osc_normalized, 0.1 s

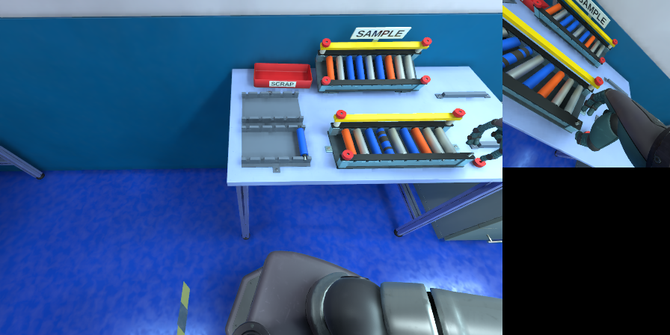R 577 -294 75, 1 0 -100, 94 35 1, 40, tips 15 20 124, 24 74 126, 6 74 125, -10 40 66, -21 39 59. Base. Camera 7 175 573, 50 18 -85, 34 -94 0

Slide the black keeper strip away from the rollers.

[0.000, 0.000, 0.000, 0.000, 0.000, 0.000, 0.17, 0.000, 0.000, 0.000, 0.000, 0.000, 0.000, 0.000, 0.000, 0.000, 0.000, 0.000, 0.000, 0.000, 0.000, 0.000, 0.000, 0.000, 0.000]
